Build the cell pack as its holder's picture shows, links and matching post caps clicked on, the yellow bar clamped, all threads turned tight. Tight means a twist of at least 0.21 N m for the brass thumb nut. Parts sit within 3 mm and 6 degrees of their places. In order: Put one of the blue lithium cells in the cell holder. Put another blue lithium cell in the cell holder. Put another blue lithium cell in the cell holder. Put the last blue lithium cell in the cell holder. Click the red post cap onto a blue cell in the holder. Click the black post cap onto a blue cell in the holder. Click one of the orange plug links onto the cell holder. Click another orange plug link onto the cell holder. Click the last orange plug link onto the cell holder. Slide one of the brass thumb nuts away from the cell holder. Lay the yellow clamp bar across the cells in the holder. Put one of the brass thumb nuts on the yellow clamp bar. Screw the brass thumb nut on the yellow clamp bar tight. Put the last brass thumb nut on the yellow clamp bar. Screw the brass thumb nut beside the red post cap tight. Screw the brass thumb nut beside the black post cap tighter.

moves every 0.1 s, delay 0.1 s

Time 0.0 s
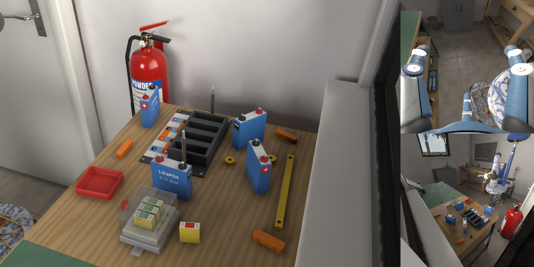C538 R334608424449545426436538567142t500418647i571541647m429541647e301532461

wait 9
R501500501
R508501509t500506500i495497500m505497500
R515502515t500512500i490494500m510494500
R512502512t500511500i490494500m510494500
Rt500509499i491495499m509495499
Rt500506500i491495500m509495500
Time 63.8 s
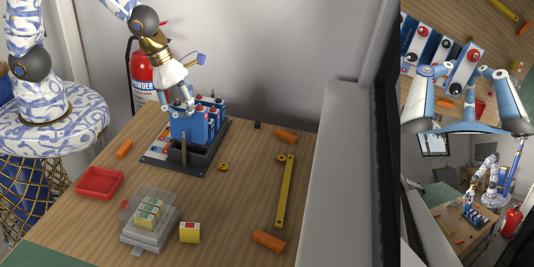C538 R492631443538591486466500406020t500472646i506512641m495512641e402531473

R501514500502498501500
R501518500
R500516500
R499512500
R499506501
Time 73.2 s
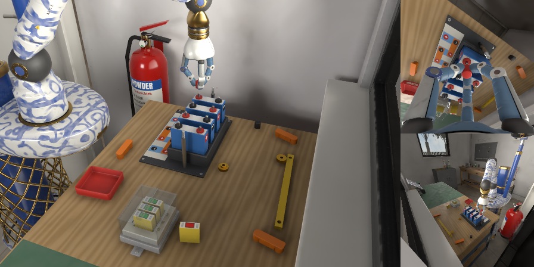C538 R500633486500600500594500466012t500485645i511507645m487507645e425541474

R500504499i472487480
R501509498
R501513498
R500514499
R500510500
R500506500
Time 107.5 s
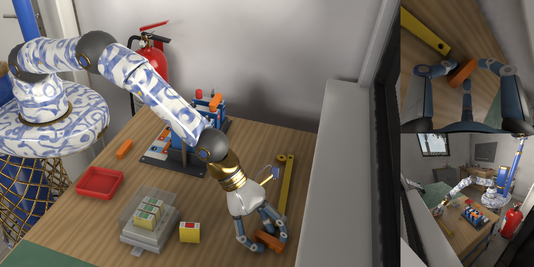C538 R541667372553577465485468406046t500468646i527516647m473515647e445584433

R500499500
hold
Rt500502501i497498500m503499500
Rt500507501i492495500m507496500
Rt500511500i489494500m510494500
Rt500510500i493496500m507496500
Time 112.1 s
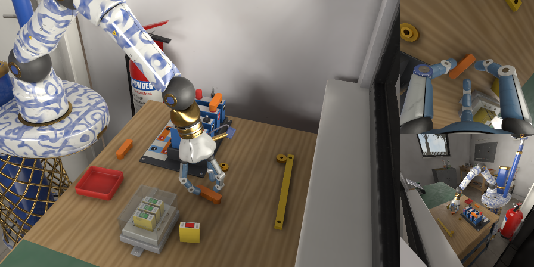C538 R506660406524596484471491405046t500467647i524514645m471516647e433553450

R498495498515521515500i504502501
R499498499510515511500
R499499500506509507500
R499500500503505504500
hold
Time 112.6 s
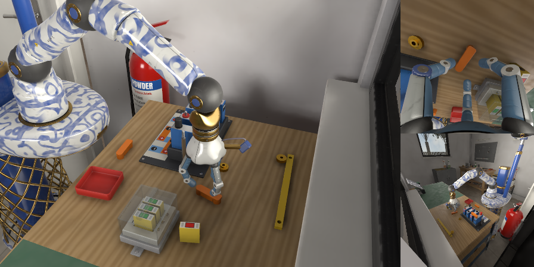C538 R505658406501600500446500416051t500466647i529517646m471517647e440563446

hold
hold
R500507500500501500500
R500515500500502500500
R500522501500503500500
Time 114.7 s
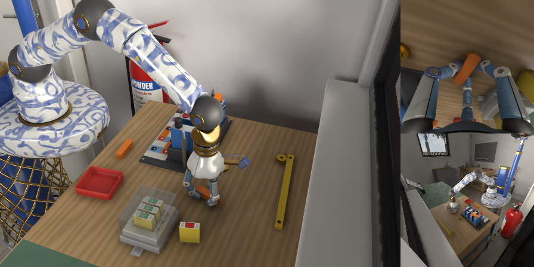C538 R505669406500600500442500419025t500480648i518511648m482511648e444568445

Rt500524488i478486485m525485484
Rt500531482i472481477m531481476
R500499500t500528483i475482479
R500496500t500528483i480482483m519481483
R500492501t500527484i481482483m517481484
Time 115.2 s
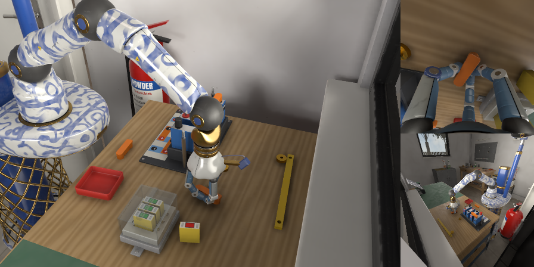C538 R505670406500600500442500419011t500483646i507510643m495510642e444569445

R500482503500496500500m517480484
R500473507499491500500
R499463514498482498500
R499458521498473497500i482481484
R499456528496465495500
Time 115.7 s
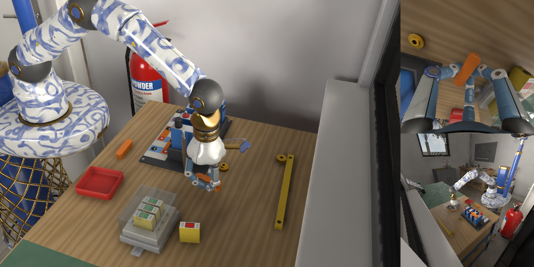C538 R505658409502600499454499411011t500483646i507510643m495510642e440561448

R499458533493459494500
R499461535493457495500i482480484m516479484
R500465534494457498500
R501473533497457503500
R501481534500457509500e498499499
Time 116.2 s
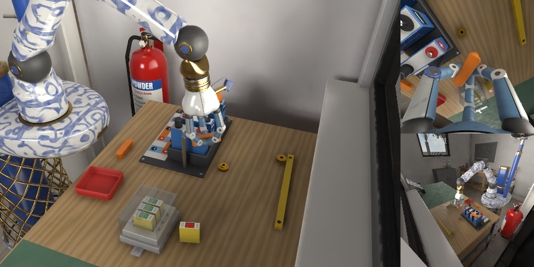C538 R505637426513599494525491404011t500483646i507510643m495510642e426545456

R502490533502458512500
R502496532504458513500
R501499528504463511500t500528483i484480484m515478484
R500501522504471508500
R500503515503481504500
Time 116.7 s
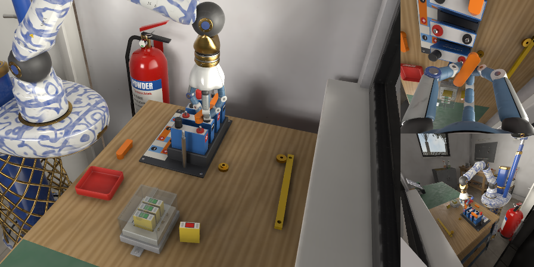C538 R505631443497600501585503448011t500482646i507510643m495510642e429547456

R501504509502489502500
R500504504501495501500
R500504501
Ri485479484m514478485
R500501500
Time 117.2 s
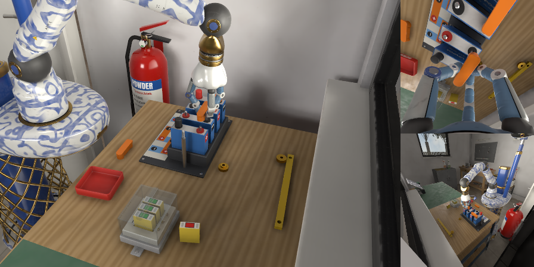C538 R505633448492600503594509467011t500482646i507510643m494510642e432549456

hold
hold
hold
R499505499501500501500i485479485m513477486
R499510499501501503500
R500514499501501503500
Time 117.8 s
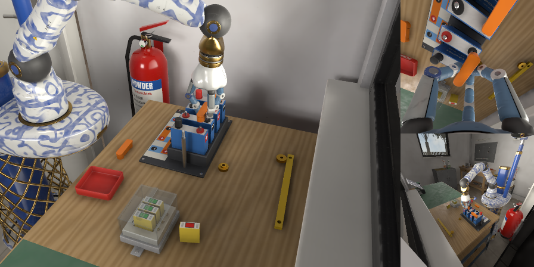C538 R504634448491600504594509466011t500482646i507510643m494510643e432550455

R500515500501501502500t500528484i480483482m520482482
R500511500
R500506500
R500502500
hold
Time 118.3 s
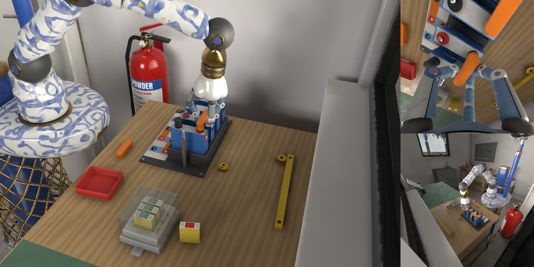C538 R504641448488599505593513465011t500482646i506510643m495510643e435553454

R500500500
hold
Rt500531480i476480477m523479476
R500504500t500535476i472477471m528477470
R500509500t500536475i471477469m528476469
R500511500
R500513500
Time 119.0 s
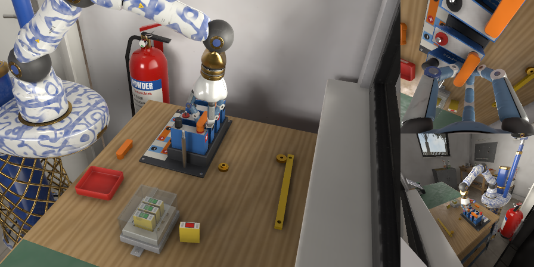C538 R504642448488599505593513465010t500483646i506509642m496510642e435553454

R500515500
R501516499
hold
Ri472479472m527478472
R500514500
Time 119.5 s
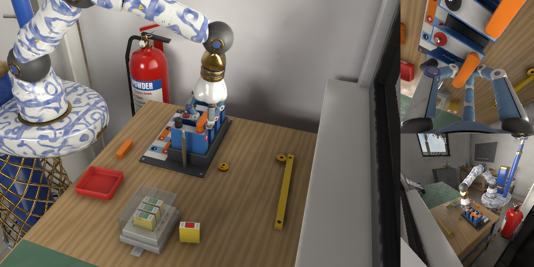C538 R504643448488599505593513465009t500482646i506508641m496508640e436554454

hold
R500513500
R500507500
R500501500
R500499500
R500499500
R500499500
hold
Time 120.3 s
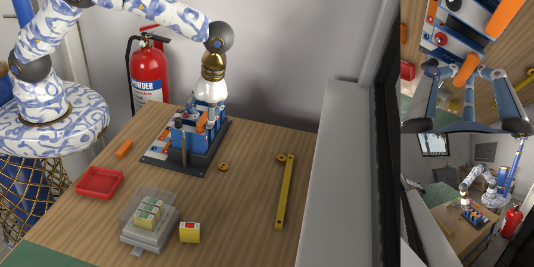C538 R504642448488599505593513465009t500482646i506508641m496509641e435553454

hold
R500498500
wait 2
Rt500520490i484488488m516487488
Rt500499500i499500500m501500500
Ri501500500m499500500
R499498500t500499499i501500499m499500499
R499494500t500500499i501500499m499500499
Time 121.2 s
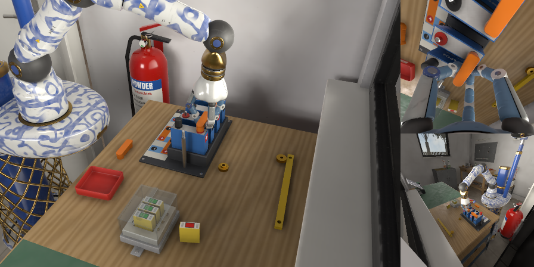C538 R504642448488599505593513465013t500479647i507510643m494510642e435553454

R498488501500500498500t500499499i501500499m499500499
R496481506499500493500t500492500i511503502m488503502
R493475511497500488500t500491499i516505503m483505503
R488472519496499481500t500494500i518505504m481506504
R485473523495499476500i510502502m489501502
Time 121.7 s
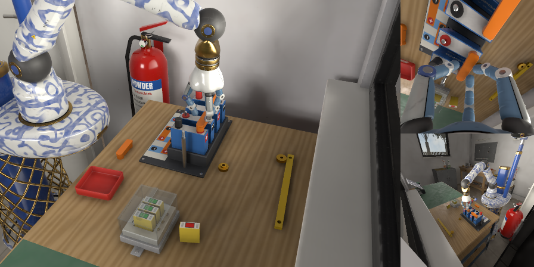C538 R503635450498600503594503465031t500472647i516514644m484514644e428546457

R484478524494499474500t500501500i503499501m496499501
R486484523494499476500
R489490517496499482500
R493495511498500488500
R497498505
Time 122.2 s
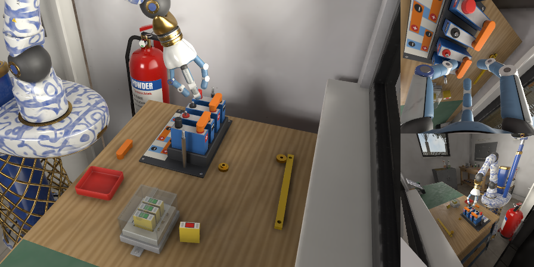C538 R497624461539592495587461469043t500471646i525515646m474515646e400530471

R499499502500500499500
hold
hold
B500499500
B500492500
B500480500
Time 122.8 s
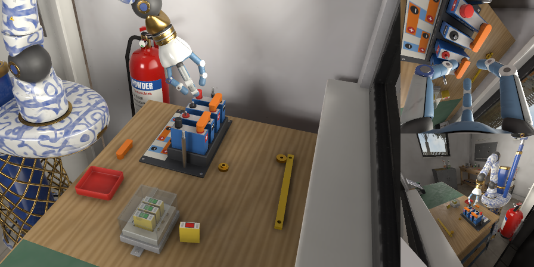C538 R496624462543590494585457469042t500471646i525514646m474515646e397529473

R500500498 B499467500
B499457500
B499452500
B500453500
B500459500
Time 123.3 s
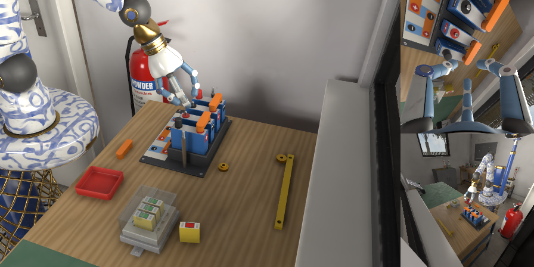C538 R490624445543590494585457469042t500471646i525514646m475515646e391530456

R500500501 B500469500
B500483500
hold
hold
hold
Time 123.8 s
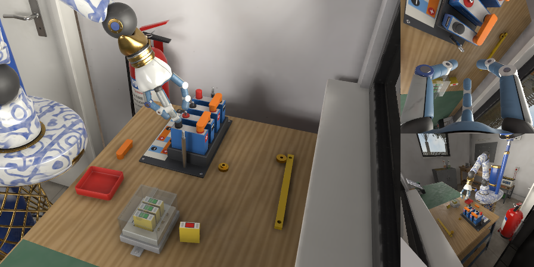C538 R486624432543590494585457469042t500471646i525514646m475515646e387530443

hold
hold
hold
R494503503500500502500t500496500i503502500m497501500
R487507506501500504500t500495500i504502500m496502500
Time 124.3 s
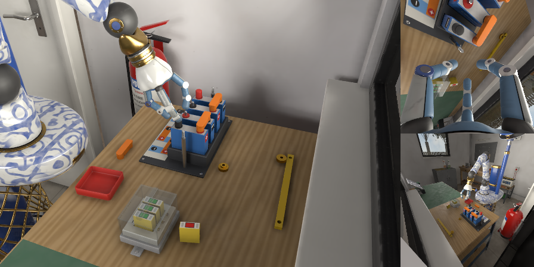C538 R486624433543590494585457469042t500471646i525515646m474515646e387530443

R477514512501499506500i504502500
R468522517501499508500
R460530521502499510500
R456536523502499512500
R455540523502499514500
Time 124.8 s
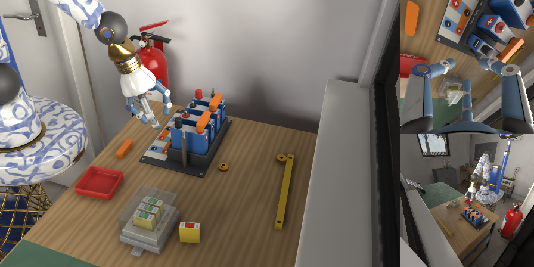C538 R469635441530595496590470469052t500466646i529517646m471517646e384529446

R457542522503499516500
R462540520503500516500
R468534516502500515500
R477524511501500511500
R486515507501499507500
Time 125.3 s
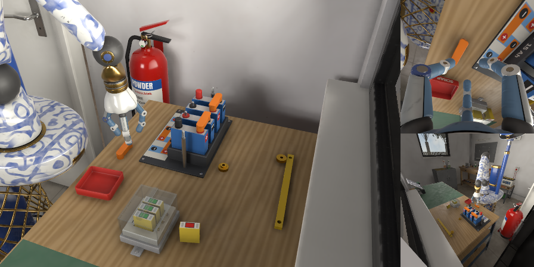C538 R448655451505600499595496469052t500466646i529517646m471517646e391531444

R494507503
R498502501
hold
hold
R501506500500501501500
R502514500500502501500
